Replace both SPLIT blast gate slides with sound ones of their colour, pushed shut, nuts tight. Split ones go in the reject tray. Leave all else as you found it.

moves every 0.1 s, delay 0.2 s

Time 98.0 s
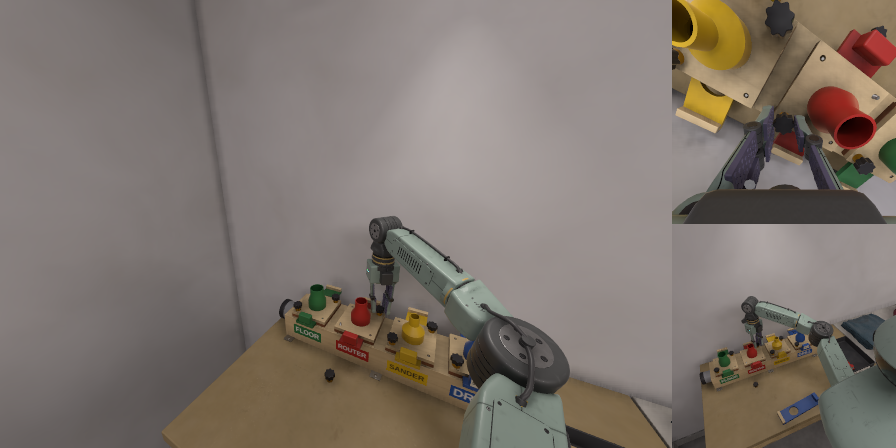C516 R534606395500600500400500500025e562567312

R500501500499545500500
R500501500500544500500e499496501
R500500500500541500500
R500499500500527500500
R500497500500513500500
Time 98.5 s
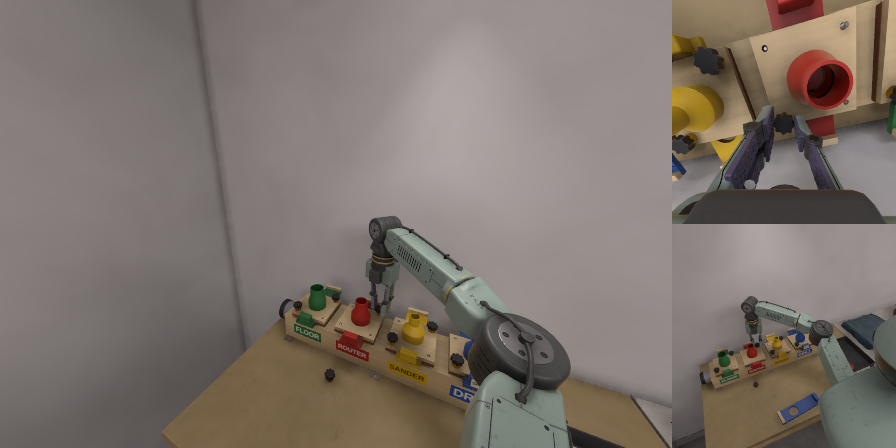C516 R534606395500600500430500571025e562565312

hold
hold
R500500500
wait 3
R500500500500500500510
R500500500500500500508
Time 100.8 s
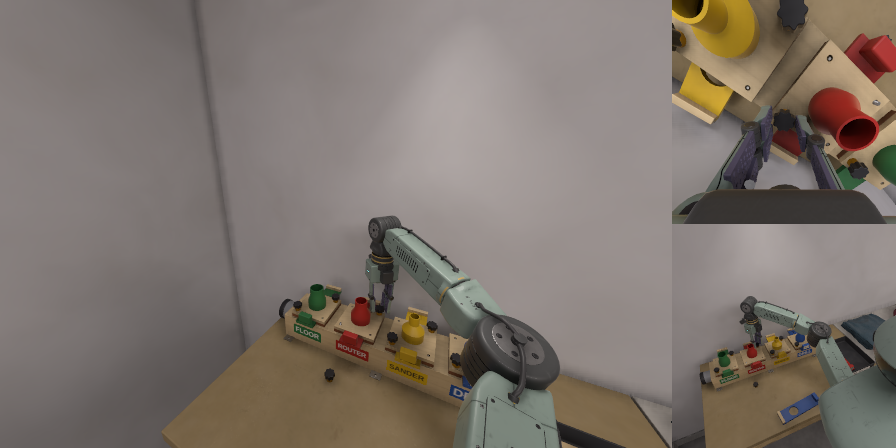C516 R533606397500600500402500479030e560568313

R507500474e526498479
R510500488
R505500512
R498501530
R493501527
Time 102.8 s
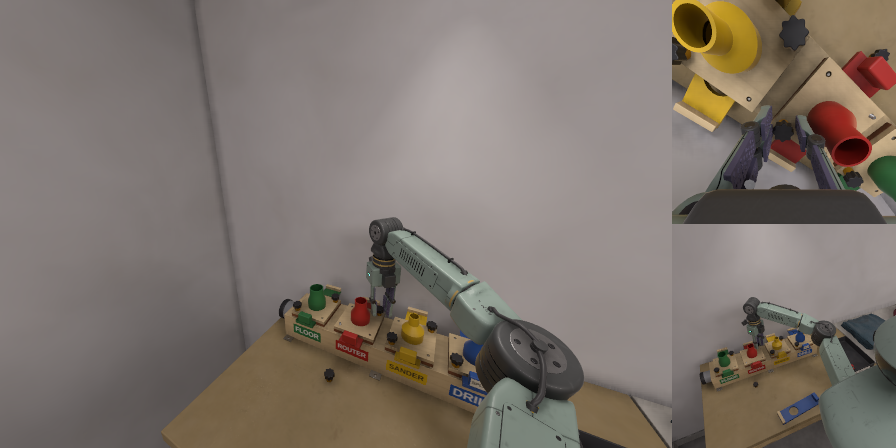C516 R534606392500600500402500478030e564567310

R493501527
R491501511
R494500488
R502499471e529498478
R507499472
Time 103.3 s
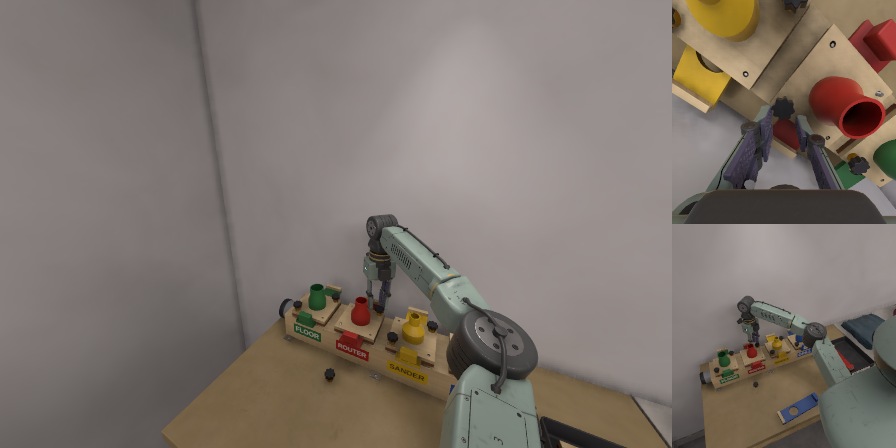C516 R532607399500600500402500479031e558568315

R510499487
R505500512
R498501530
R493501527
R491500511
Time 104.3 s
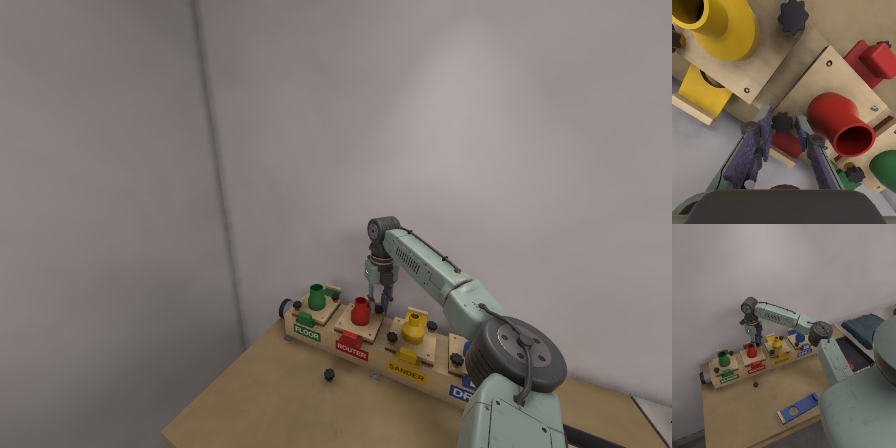C516 R534607393500600500402500479030e564567311

R500501506
hold
hold
R496500510
R493500515
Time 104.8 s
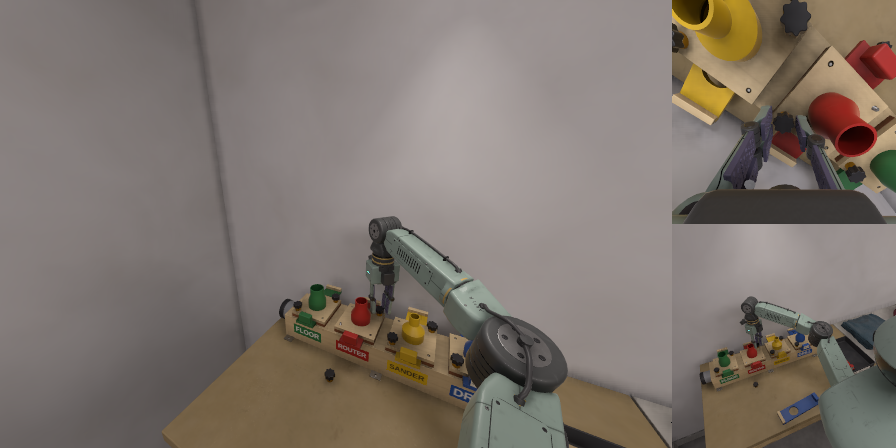C516 R534607395500600500402500479030e562567312

R495500498
R502500476
R508500476
R509499493
R504500517e486498511
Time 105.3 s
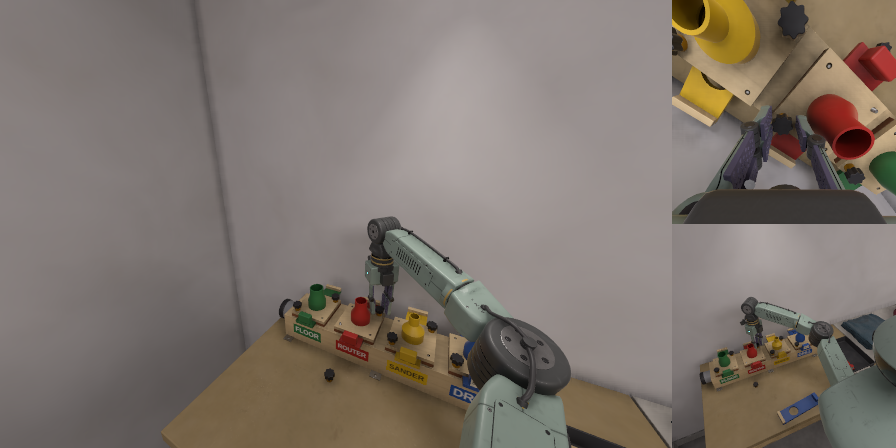C516 R534607393501600500402501479030e562568312

R496501531e470495522
R492501525
R491500506
R496499483
R504499469
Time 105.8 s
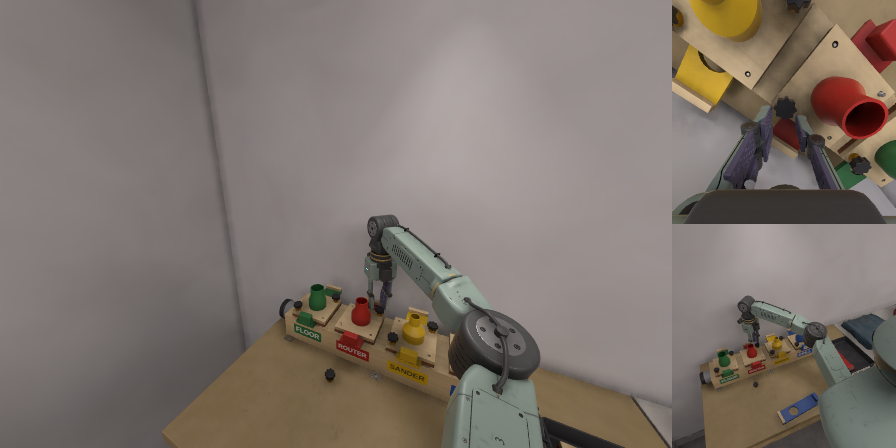C516 R533607400500600499402500479030e557567316

R508499474
R509499493
R504500517
R496501531
R492501524
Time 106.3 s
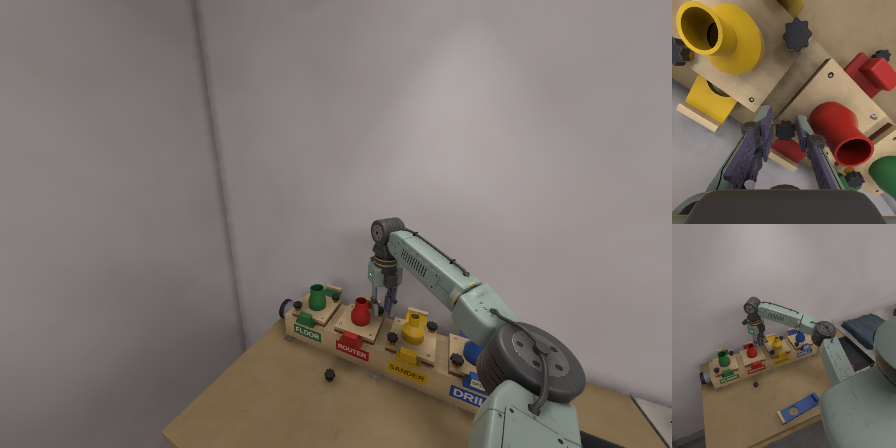C516 R535606393500600500402500478031e565568310

R491501507e491497506
R496500483e516497488
R503499470e529499478
R504499481
R502499500499500501487
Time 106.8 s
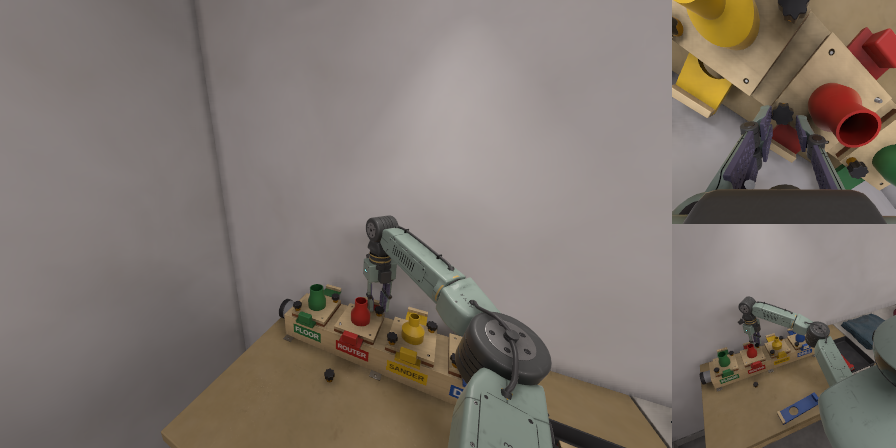C516 R533607396501600500402501479030e559567314

R500500508
R500501505499504500500
R500501502500523500500
R500501501501544500500e501497499
R500501501501556500500
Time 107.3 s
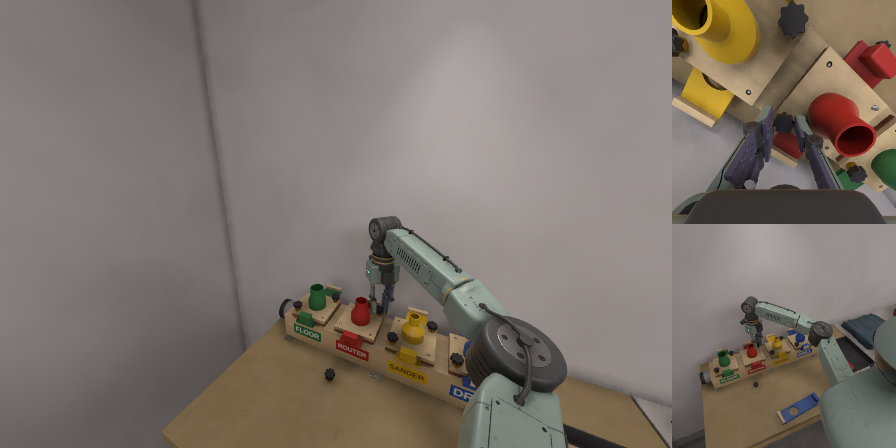C516 R534606395500600499401500483026e562567312

R500501500500560500500e501496498
R500501500500560500500
R501501500500560500500e500496500
R501501500500561500500
R500501500500558500500e499495500
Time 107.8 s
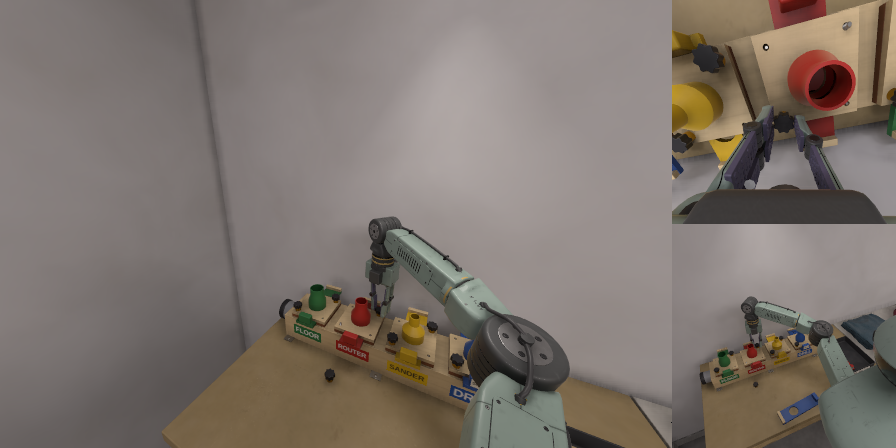C516 R534607395500600500430500571026e562566312

R500501500500539500500
hold
hold
R500501500500502500500
R500501500500502500490
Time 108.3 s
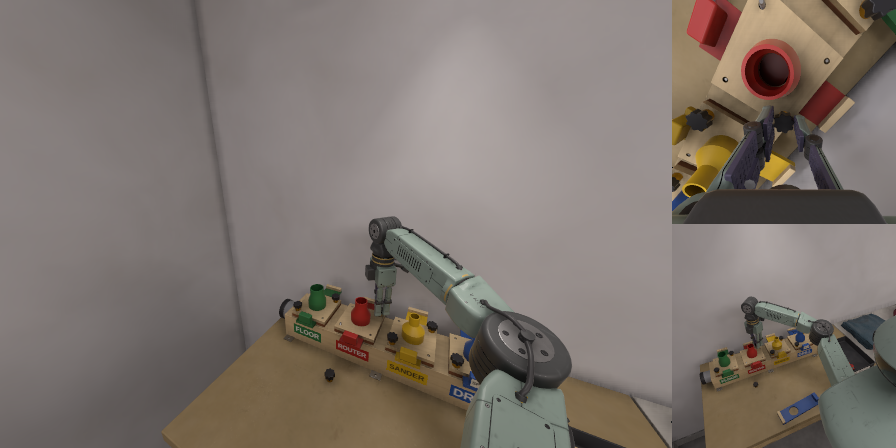C516 R534607395500600500486500599025e562565311

hold
R500501500500502500512
hold
hold
hold
R500498500500500500506
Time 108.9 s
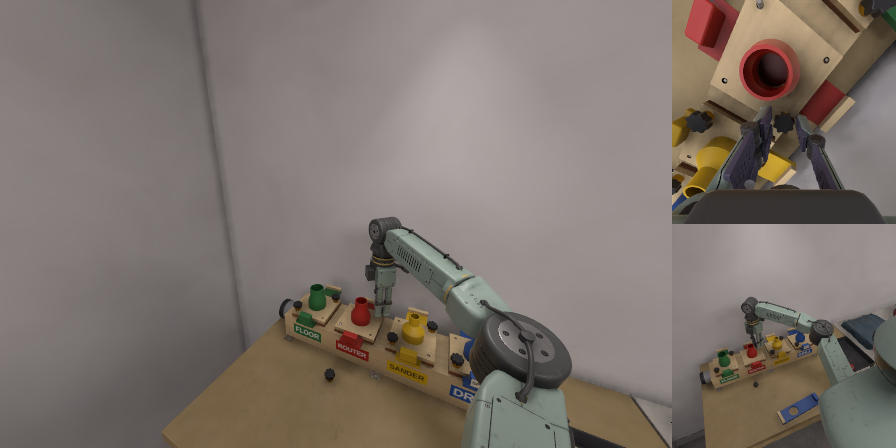C516 R534607395500600500487500599034e562565311

R500489500
R500478500
R500463499
R498454498e486476502
R490457492e489476499
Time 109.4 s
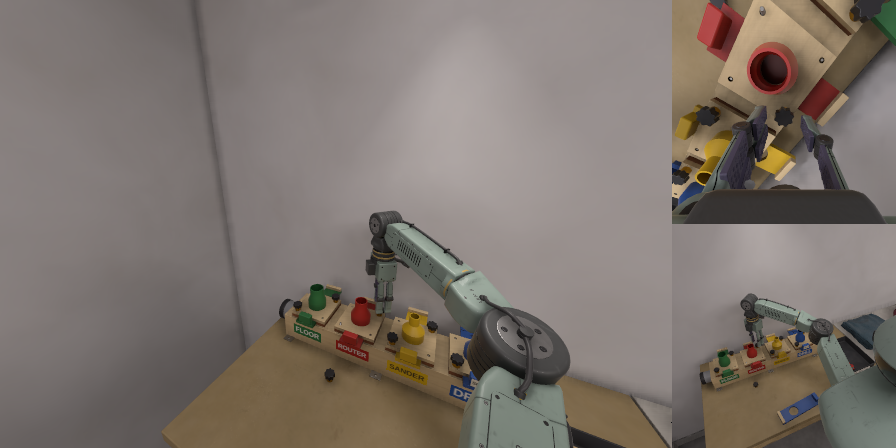C516 R534601395500600500487500599044e561563312

R481469484500501500500e497482495
R470489475500502500500e508492491
R464503468499502500500e513498489
R461512465499502500500e513501490
R460515464499502500500
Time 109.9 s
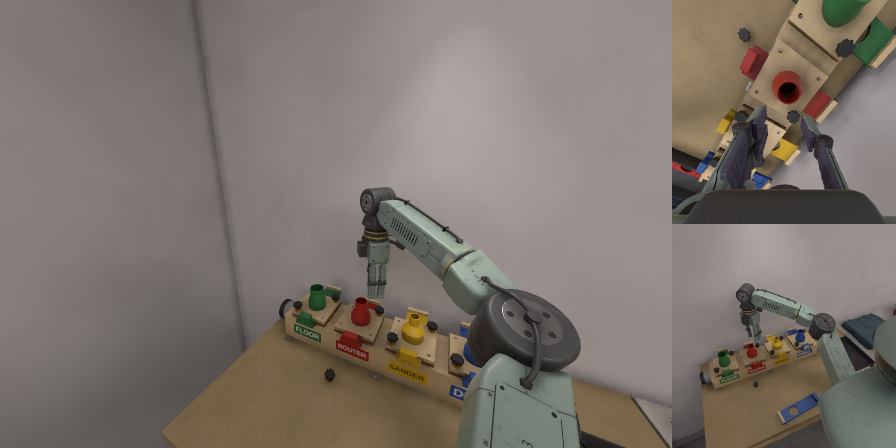C516 R525586388500600501489499599044e559554310

R461519466499502501500
R462524467499502501500e507508498
R466531471e506509499
R471538475500501501500e505514502
R478545481500501501500e506519503
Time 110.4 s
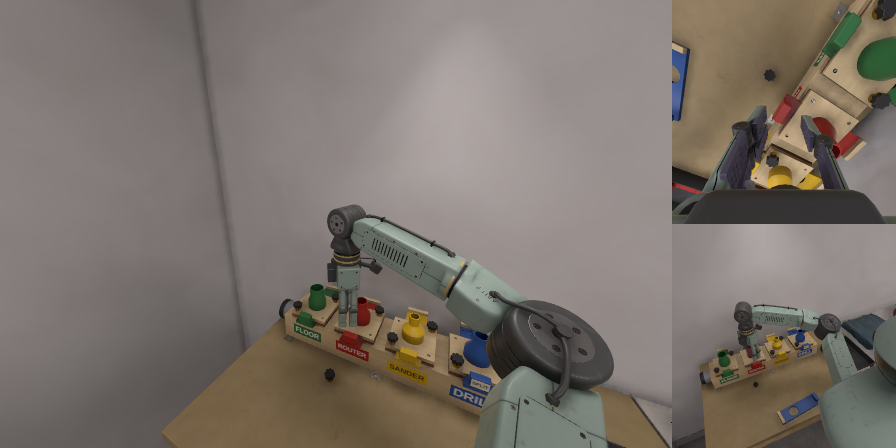C516 R505595370501600500492500600044e564556306

R484549486499501501500e505521504
R491543492e504519503
R495533496
R499518499
hold
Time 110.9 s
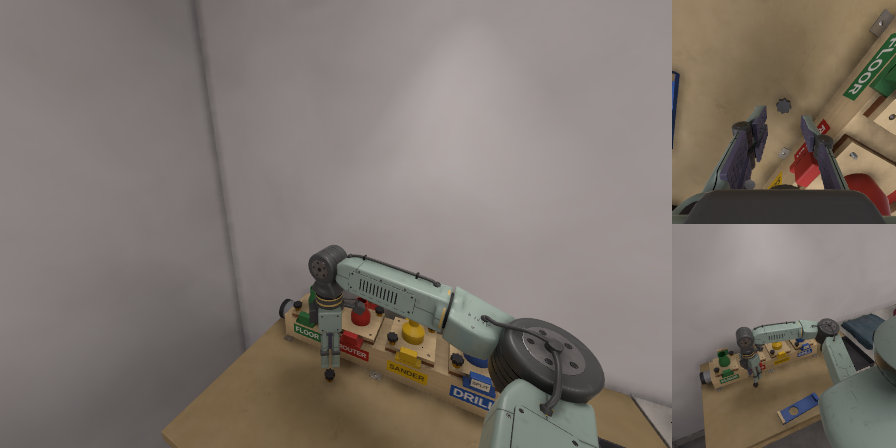C516 R496618363500600500494500600044e567566307

R500500500
hold
R500501500
R500506500
R500513500
R500521500
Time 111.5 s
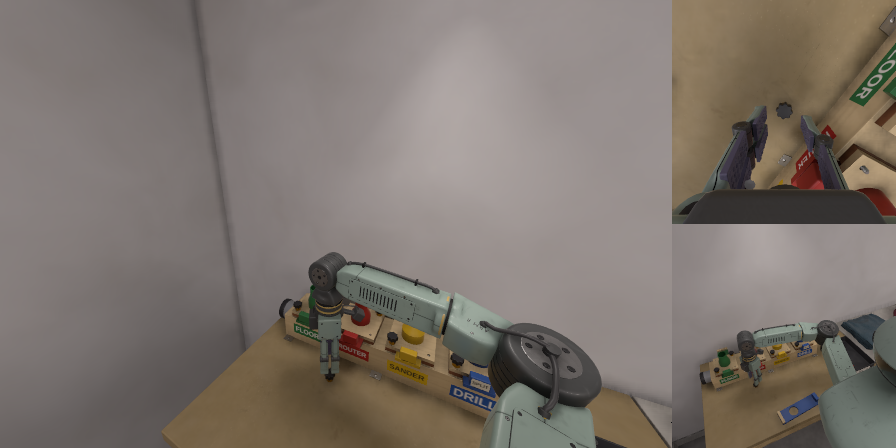C516 R496620363500600500494500600044e567567307

R500525500e502510501
R500522500
R500513500
R500506500
hold
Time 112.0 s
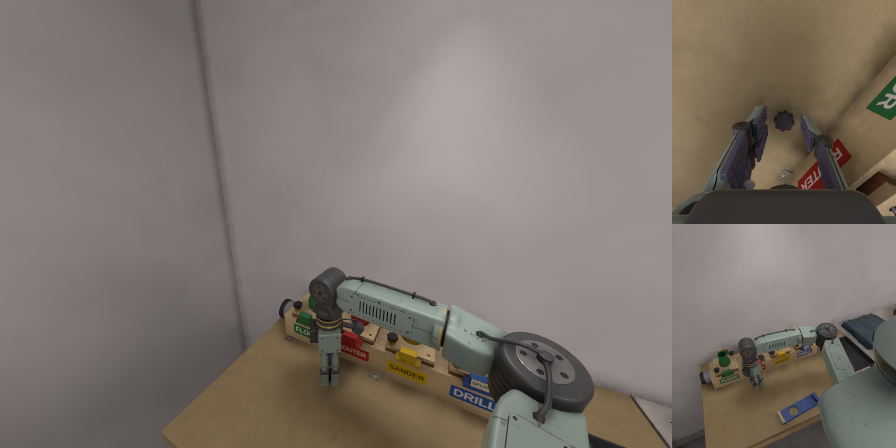C516 R496631363500600500494500600044e568572308

hold
R500500500500501500478
hold
hold
hold
hold
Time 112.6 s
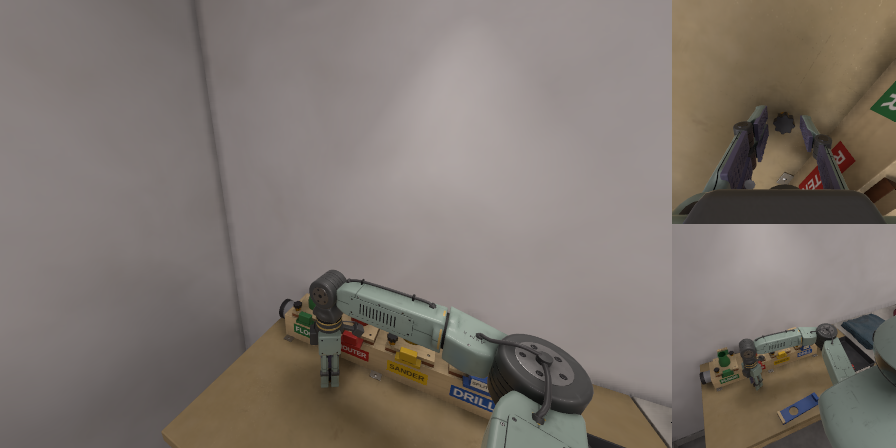C516 R496632363500600500494500600038e568572308

hold
hold
hold
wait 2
R500490500
R500478502
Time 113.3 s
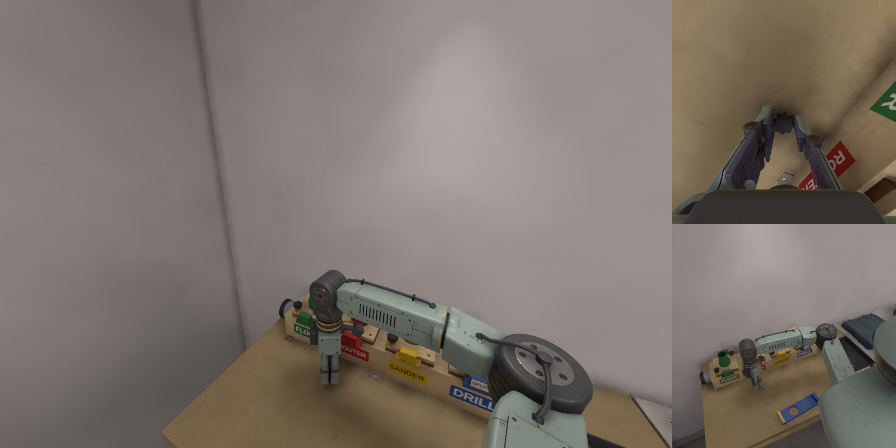C516 R496632363500600500495500600025e568572308

R502463505e496482499
R503454509e492475500
R505449515500501499500
R506451521500502500500
R509454527500503500500
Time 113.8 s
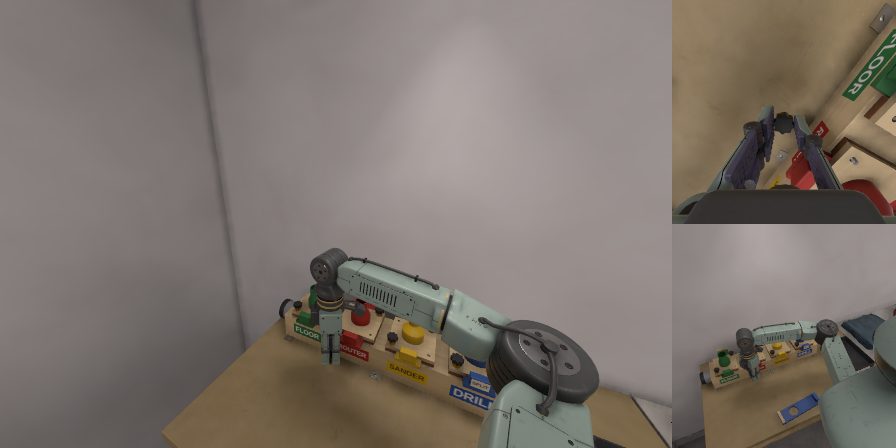C516 R497616365500600500495500600025e566566308

R510460531501503500500e481482508
R511466534501503499500e479483509
R511478532501503499500e480490510
R508503525e488501509
R505525514
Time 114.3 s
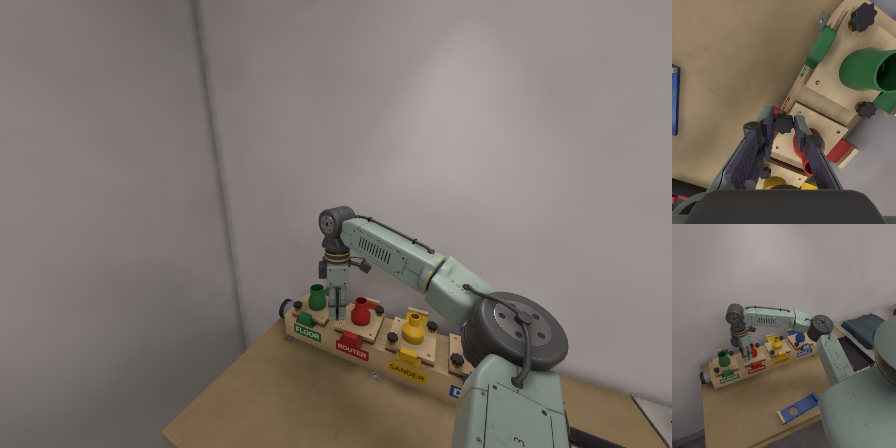C516 R502595380500600500500500600025e558557311

R502530506
R501522501
R500511500
hold
hold
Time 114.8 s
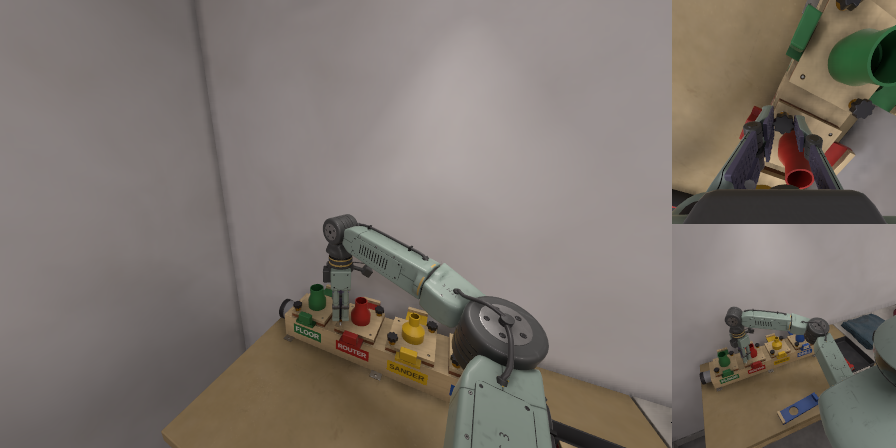C516 R503604385500600500501500600025e556560314

R500500500
hold
R500501500
R500501500
R500503500
R500504500
R500505500
R500504500
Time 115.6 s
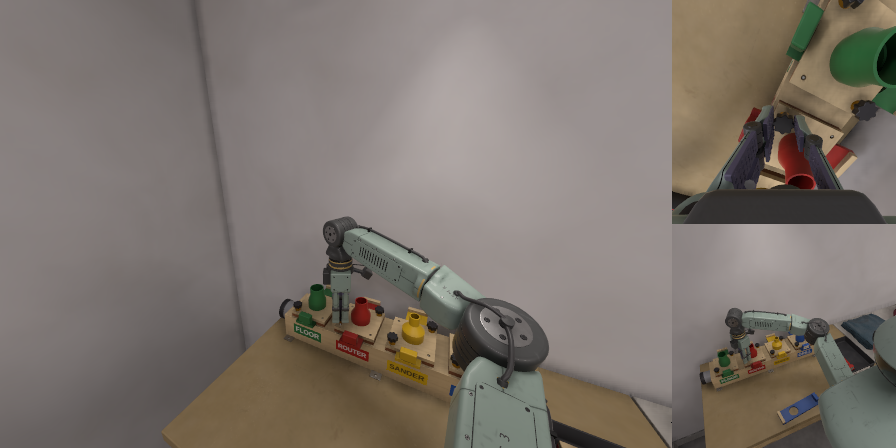C516 R503605385500600500501500600025e556561314

R500503500
R500500500
hold
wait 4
R500500500500523500500
R500501500500546500500e500494498
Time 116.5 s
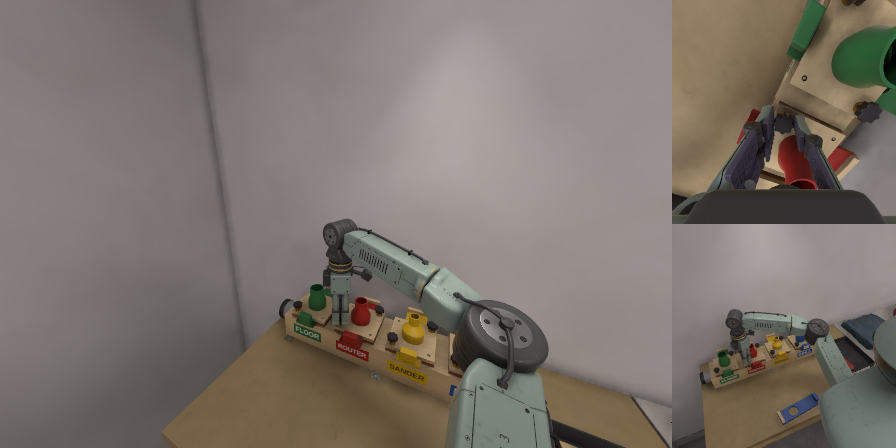C516 R503606385500600500501500600025e557562314

R500501500500557500500
R501501500500558500500e499491497
R501501500500559500500
R501500500500556500500e499490496
R500499500500537500500
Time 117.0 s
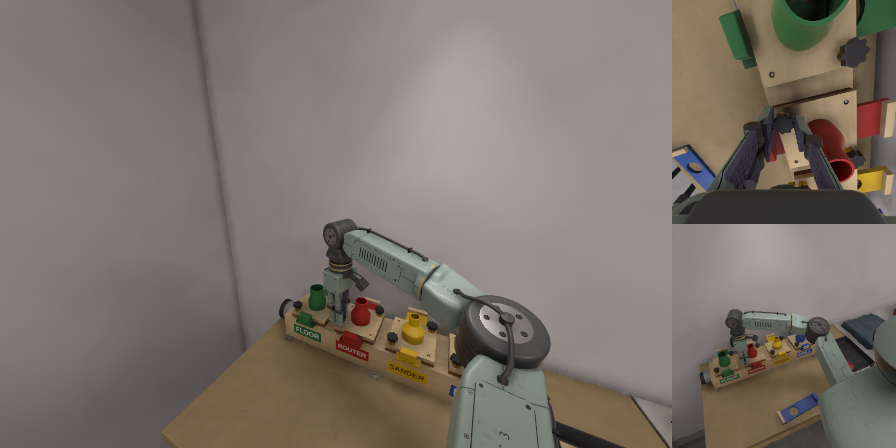C516 R503606385500600500574500568025e556559314

R500497500500516500500
hold
hold
R500499500
hold
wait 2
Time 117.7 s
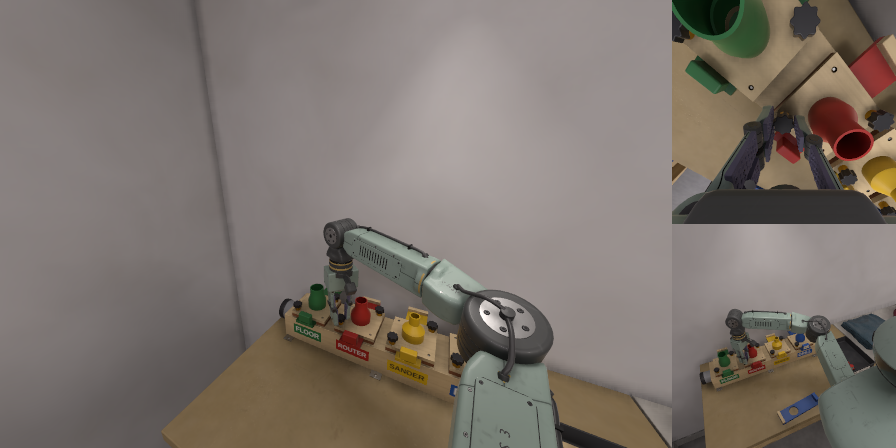C516 R504606385500600500595500530025e556557313

R500500500
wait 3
R500500500500500500510
R500500500500500500504
hold
R503500494
R508499485500499500500
R507499494
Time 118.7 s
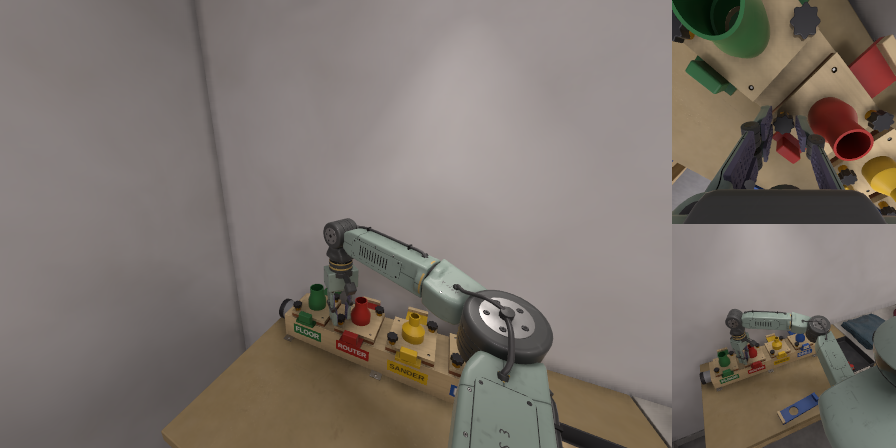C516 R504606385500600500595500530030e557557312

R499499517500499500500
R492499526
R490500515
R495500492e503495496
R503500473e520493483
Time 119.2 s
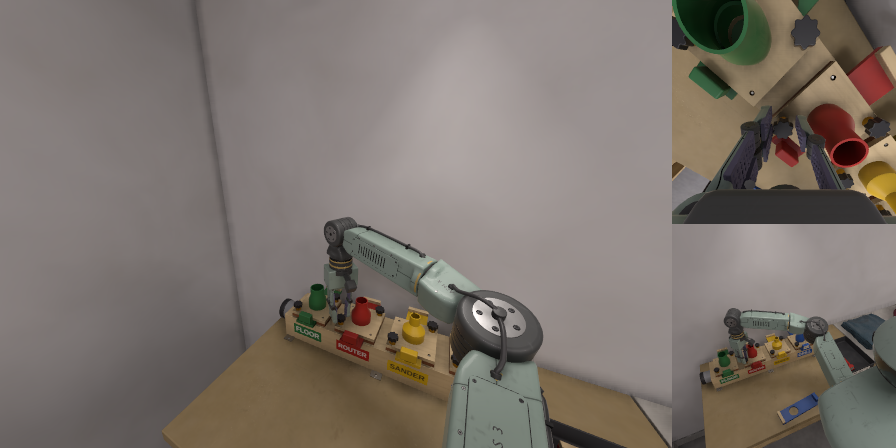C516 R503606388500600499595500531030e553558315

R510500472e523494481
R511499486
R506499509
R496501528
R491501529
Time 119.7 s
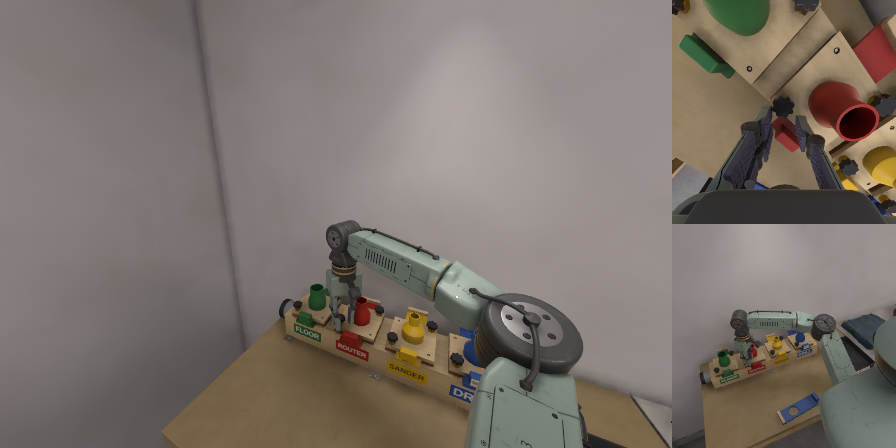C516 R506605380500600500595500532030e560556309

R489500514
R495500492
R503500473e521494483
R510500471e524494481
R511499485e515497487
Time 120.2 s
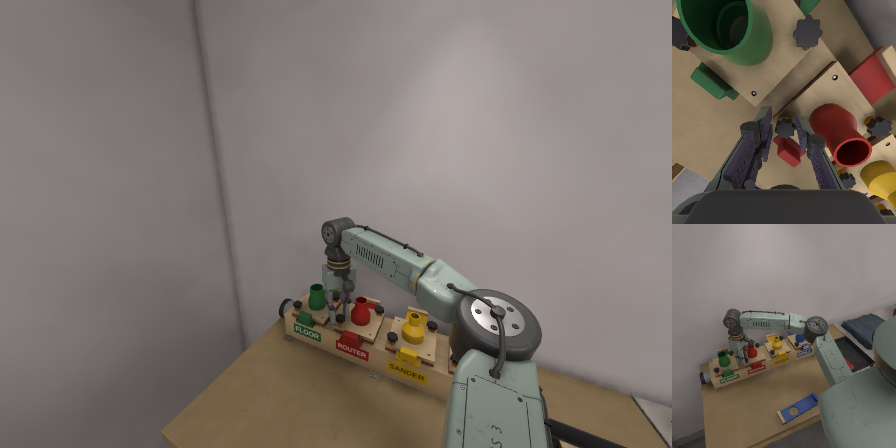C516 R503606386500600500595500531030e554557314

R506500509
R496501528
R491501529
R489501516
R495500492
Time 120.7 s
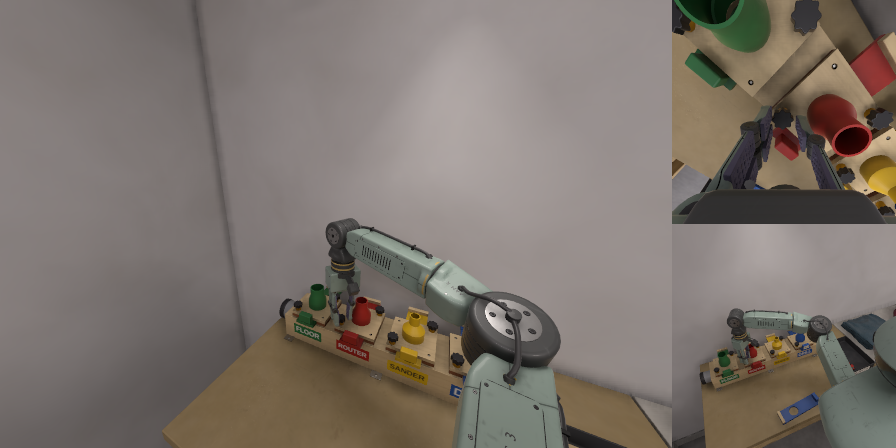C516 R504605386499600499595501532030e557557312

R503499472e521493483
R510499471e524493480
R511499485
R506500509
R496501528
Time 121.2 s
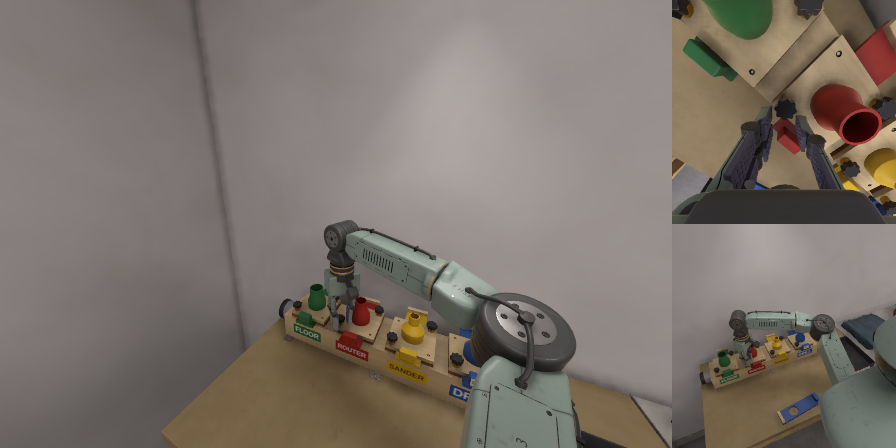C516 R505605380500600501595500531030e560556309

R491501529
R489501514
R495500492
R503500473e520493483
R510499471
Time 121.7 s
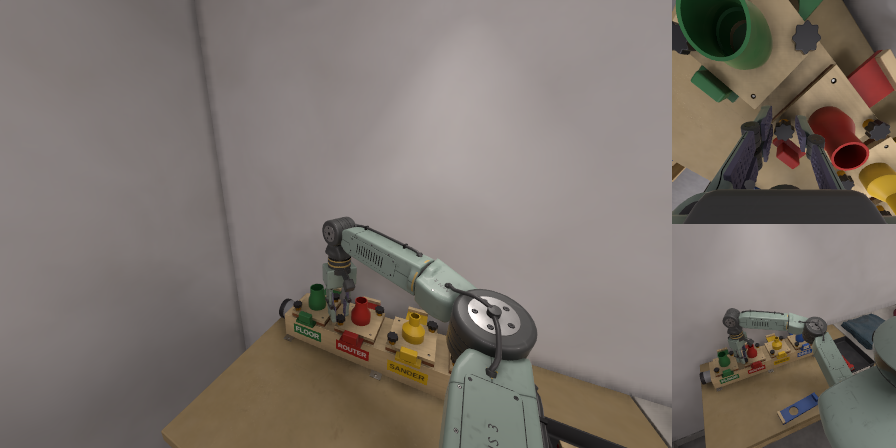C516 R502606388500600499595500531030e553558315

R511499485
R506500509
R497501528
R491501529
R489501515
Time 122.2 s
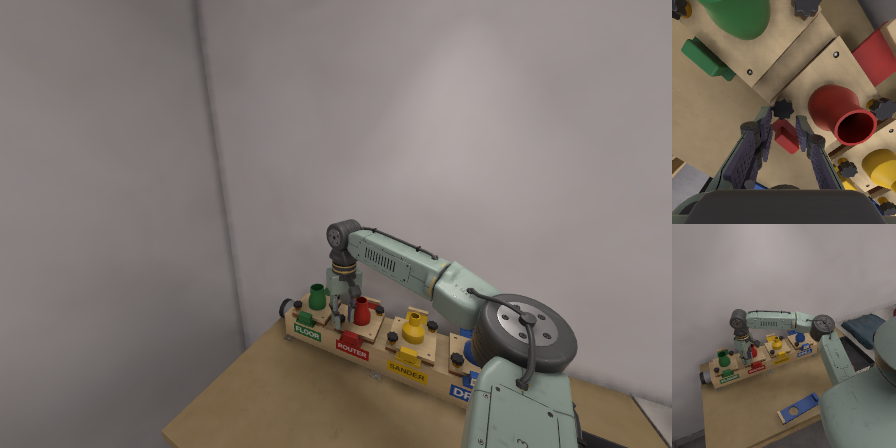C516 R505605385499600500595501532030e557557312

R495500492e503495496
R503500472e521493483
R510499471e524494481
R511499486
R506499509
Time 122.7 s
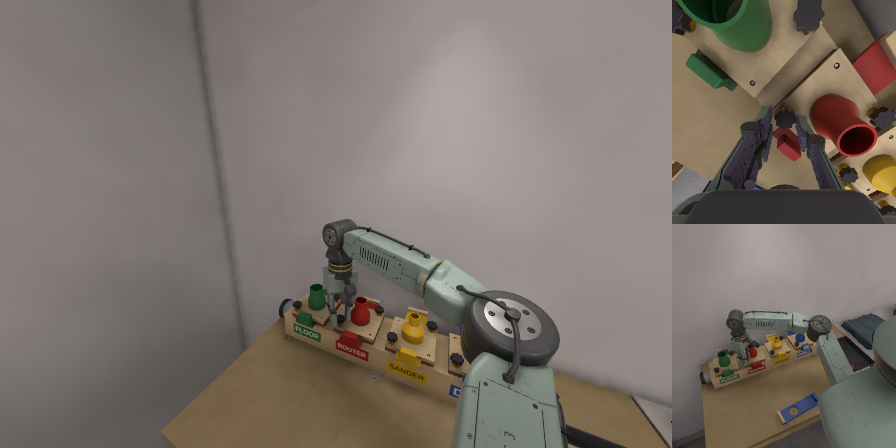C516 R504606382500600500595500531030e557556312

R497501528
R494501525
R497501507
R501500493
hold
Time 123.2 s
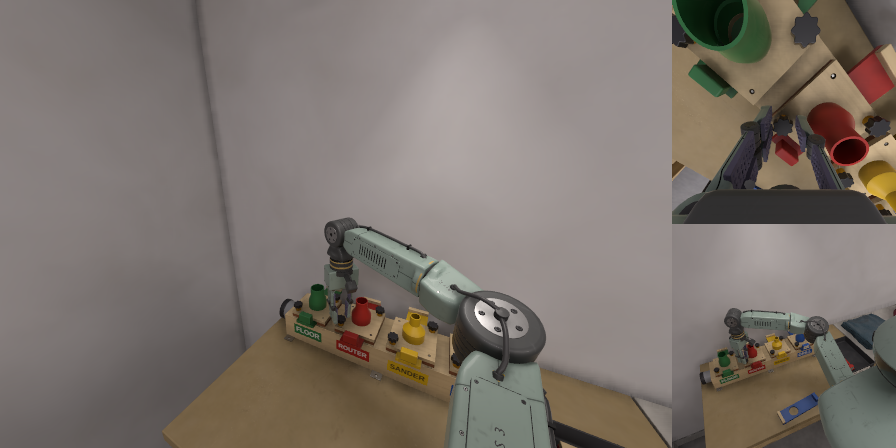C516 R504606387500600499595501532030e555558314

R500500498
hold
hold
R497500503
R493500509
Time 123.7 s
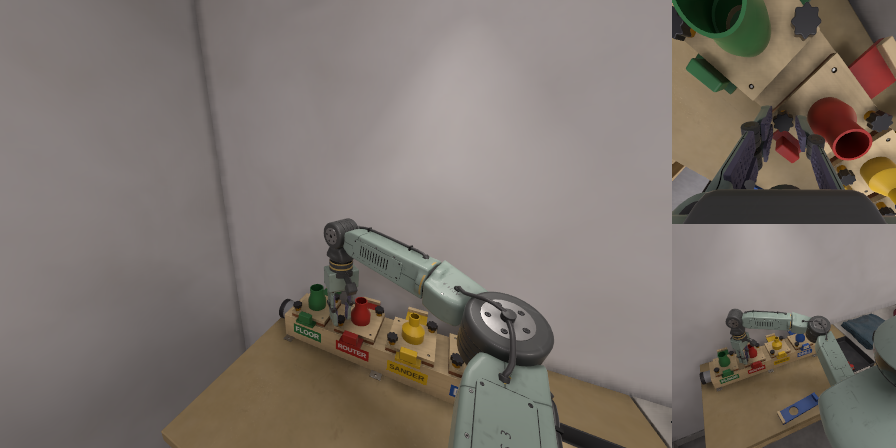C516 R504606385500600500595500531030e556558313

R496500499e498497500
R503500479e516495486
R509500473e522495482
R511500485e515498488
R506500509
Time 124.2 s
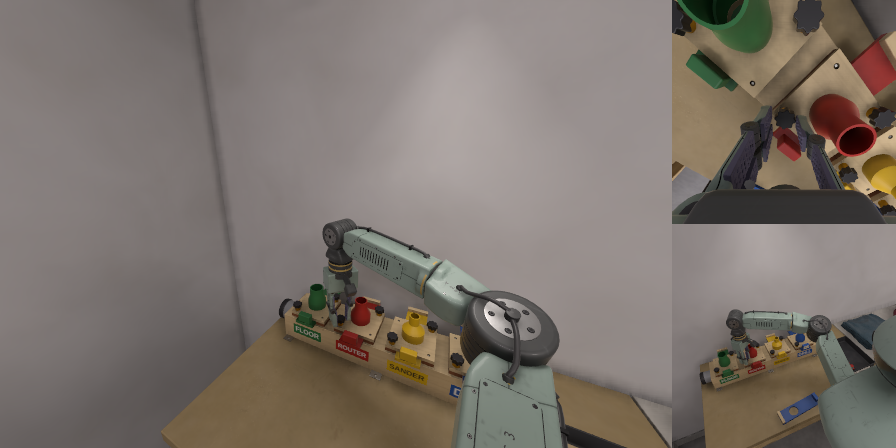C516 R504606381500600500595500531030e559556310

R497501528
R490501529
R489500515
R495500492
R504500473e521493482
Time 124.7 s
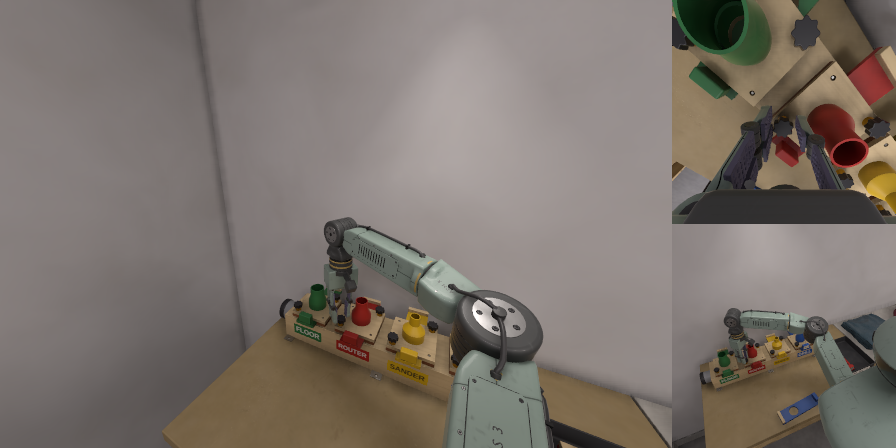C516 R503606388500600499595500532030e554558314

R510500472
R512499484
R506499508
R496501528
R490501529
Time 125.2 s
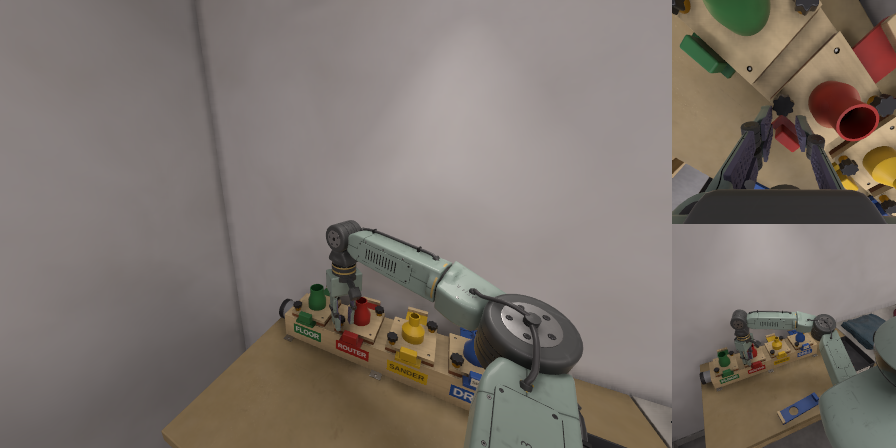C516 R506605380500600500595500532030e560556309

R489501515
R495501492
R504500473e521493483
R510499471e524494480
R511498484e515497487
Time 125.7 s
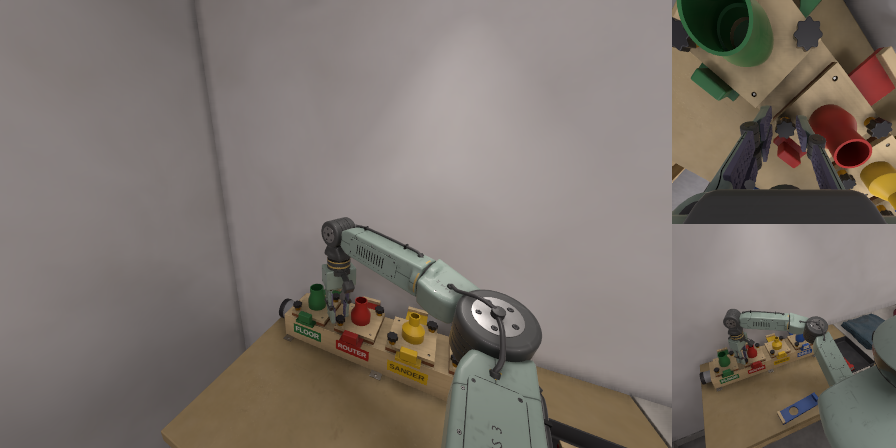C516 R503606386500600500595499531030e554558314

R506500508e498502502
R497501528e479503517
R494501526
R497501508
R500501495
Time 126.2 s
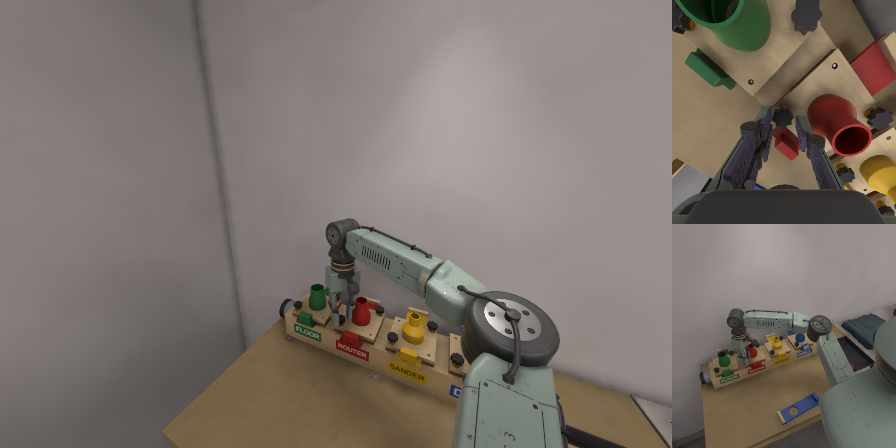C516 R504605386499600499595501532030e557557312

R501500494
hold
hold
R499500501
R496500506
R493500507
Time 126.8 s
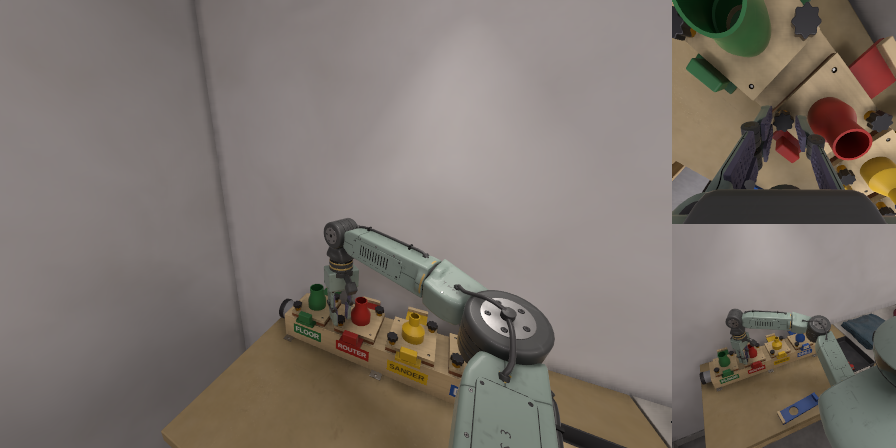C516 R504606385500600500595500531030e556557313

R498500492
R505500474
R510500475
R510499493
R503500518e490500507
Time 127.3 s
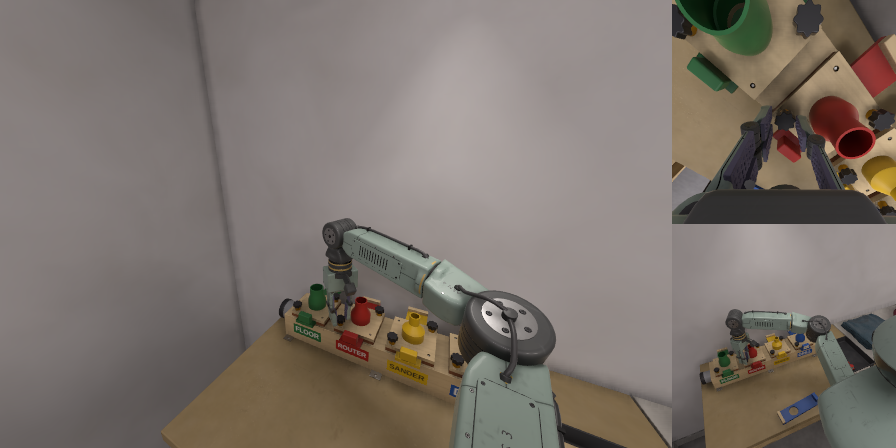C516 R504606383500600500595500531030e558557311

R494501531e476502518
R490501525e478501515
R490501507
R498500484
R507499470
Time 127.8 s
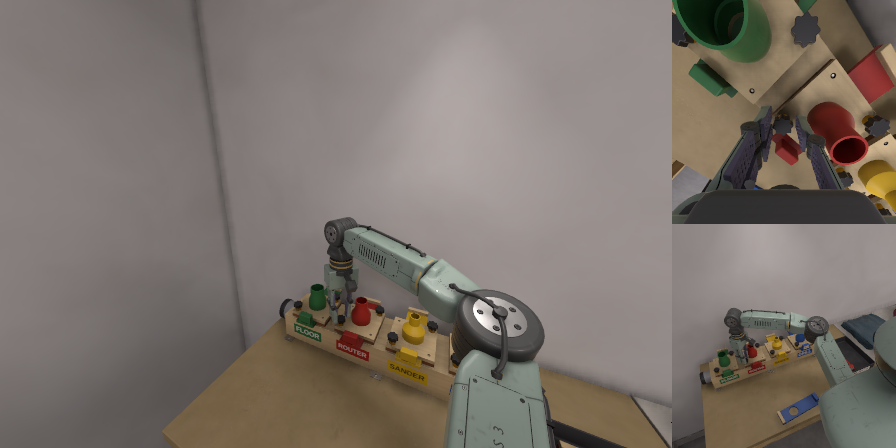C516 R503606388500600499595500532030e553557315

R511499473
R510499491
R503500518
R494501530e477502518
R495501520
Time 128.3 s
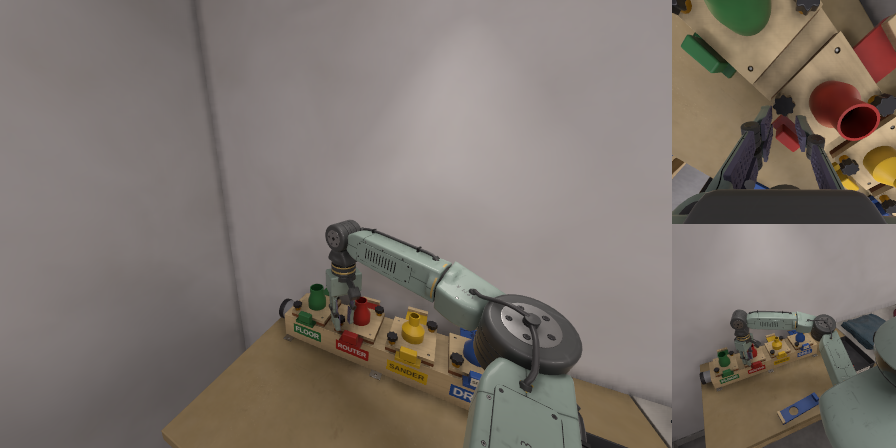C516 R506605380500600500595500532030e560556310

R498501500501501500487
R501501493
R501501495501504500500
R501501499500523499500
R500501499499544499500e497491498
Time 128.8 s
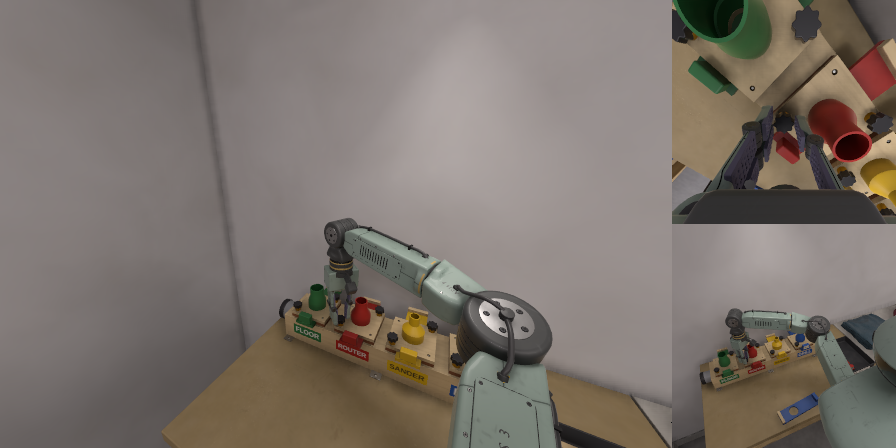C516 R503606386499600500595501531027e556557313

R500501500499556500500
R500501500500559500500
R500501500500560500500e500499499
R500501500500559500500
R500501501500560500500e500501500
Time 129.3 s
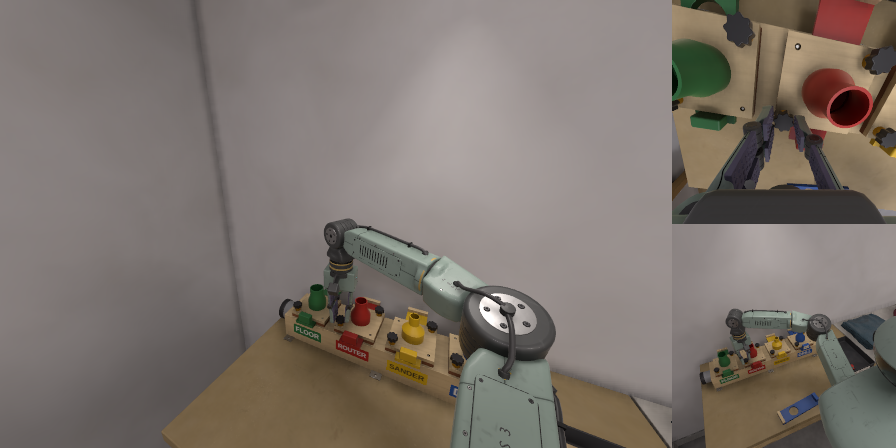C516 R504606385500600500592500462026e556554312

R500501501500558500500e501503501
R500501500500539500500
hold
hold
R501500501500502500500
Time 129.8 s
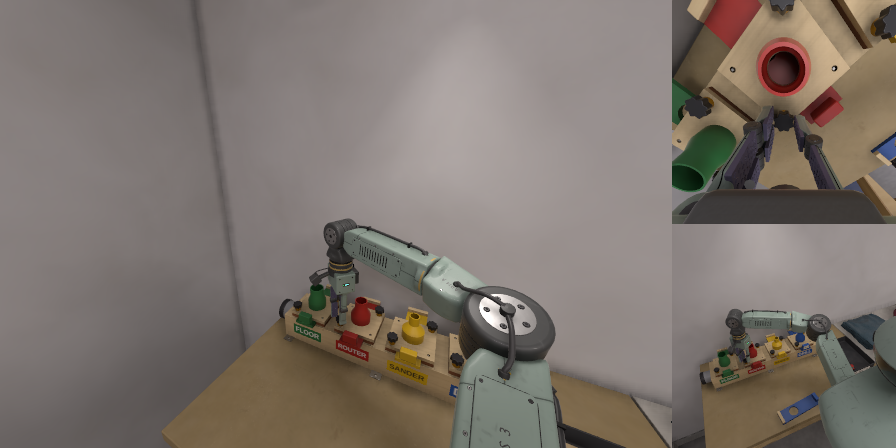C516 R503606385500600500525500403025e556555312

hold
hold
R501500500500502500512
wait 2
R499500500
R499499500500499500500
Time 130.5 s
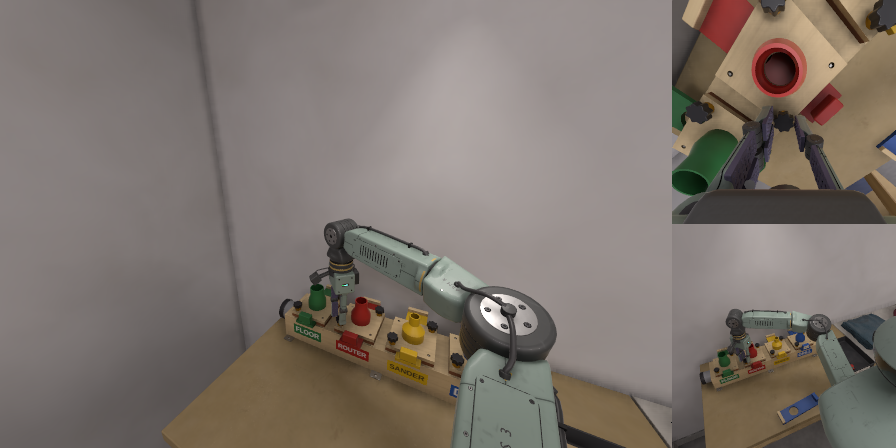C516 R504606385500600500523500403030e556555312

R500491499500496500500
R500481497500491500500
R500472493500479500500
R500469489500467500500e502491493
R501476486500459500500e505494493
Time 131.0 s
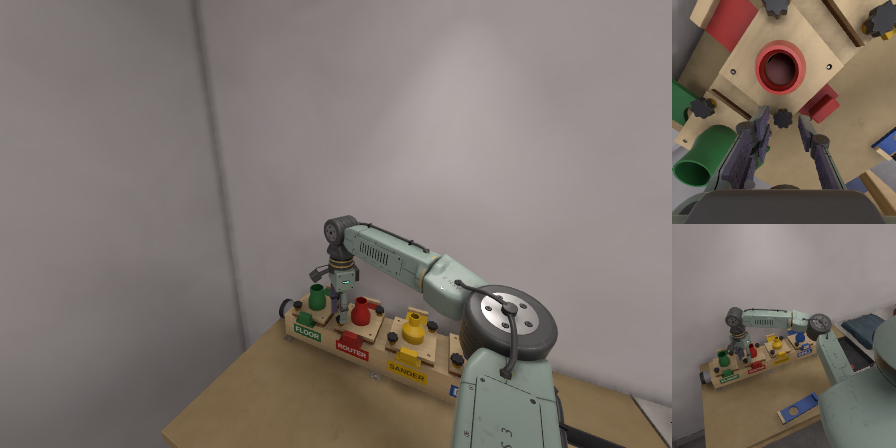C516 R504602385500600500529500404037e556554312

R500483484500454500500e507499494
R500490484500453500500e509504495
R500494484500453500500e509506496
R500497484499453500500e510508496
R501499484499453500500e510509497
